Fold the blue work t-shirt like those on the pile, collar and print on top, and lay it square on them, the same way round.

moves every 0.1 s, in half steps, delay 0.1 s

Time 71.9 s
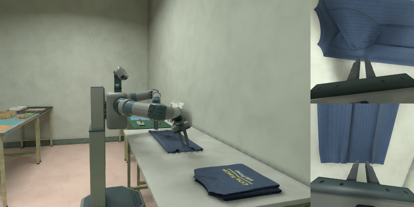C506 R559619631530595508592469524025e504543549 L502612733500600500548501412017e495534816

R503498516 B500500493
R507498524500496500500 B500500490
R510498535500494500500 B500500487
R514496543500492500500 B500500484
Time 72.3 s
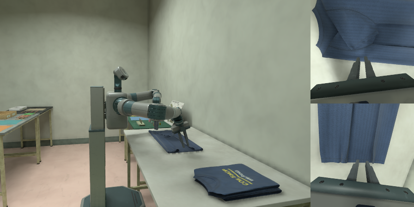C506 R559619631530595508592469524025e503543549 L503612731500600500546501411017e497534815

R515496549500490500500 B500500481
R519496555500490500500 B500500480
R519498559500488500500e552490543 B500500478
R521498563500488500500e554488545 B500500477
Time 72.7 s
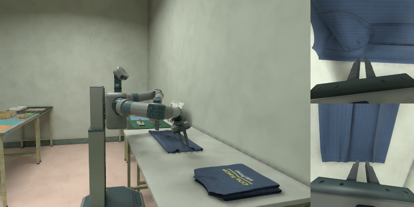C506 R559619630530595508592469523025e502542549 L505612726500600501541501409017e503534810

R521498563500488500500 Le498494502 B500500477
R521496563500488498500 B500500477
R521496563500488498500 B500500477
R519498561500488498500 B500500478
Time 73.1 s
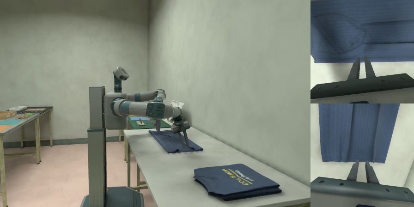C506 R558619630530595507592469523025e502541549 L507612719500600501535501406017e511533804

R519498557500490500500 B500500481
R517498551500490500500 B500500483
R516496545500492500500 B500500485
R512498537 B500500488
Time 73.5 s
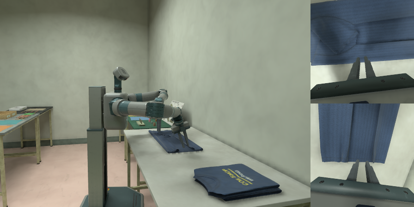C506 R559619630530595507592469524025e501540550 L509612714500600501530501405017e517533797

R506498528500496500500 B500500491
R505498520 B500500495
R501498512500498500500
hold
